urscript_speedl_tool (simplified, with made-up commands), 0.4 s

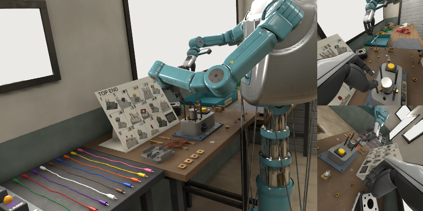R 148 285 1527, 0 100 0, -68 0 -73, 0, tips 15 45 117, 22 46 124, 6 46 123. L 78 321 1241, 49 87 7, 13 0 -99, 8, tips 15 -31 124, 15 -63 126, 6 -44 74. Base. Camera 498, -3 26 96, 99 10 0

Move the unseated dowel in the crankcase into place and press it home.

right: speedl(in_tool([0.000, 0.000, 0.000, 0.00, 0.00, 0.00]), a=5)
right: rq_move(255)
right: set_thumb([-0.013, -0.061, 0.042])
right: set_index([0.014, 0.036, 0.025])
right: set_middle([0.002, 0.035, 0.026])
left: speedl(in_tool([-0.056, 0.003, 0.091, 0.00, 0.00, 0.00]), a=5)
left: rq_move(234)
left: set_thumb([0.000, 0.000, 0.000])
left: set_index([0.000, 0.000, 0.000])
left: set_middle([0.000, 0.000, 0.000])
set_base([0.000, 0.000, 0.000])
